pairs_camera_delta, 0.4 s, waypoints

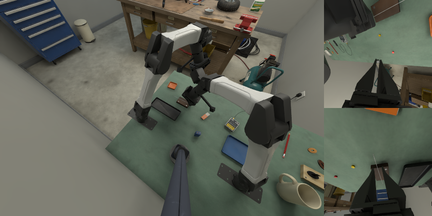R 190 -28 703, -29 26 92, -55 74 -38, 21. L 209 -184 668, 42 65 63, -33 -54 77, 9. Camera 628, 0 -49 -87

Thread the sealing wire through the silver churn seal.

R: position x=+2 y=+4 z=+6 rotation rx=-1.3 ry=-0.1 rz=+0.3 | L: rotation rx=+0.0 ry=+0.0 rz=+0.0 grip=-5
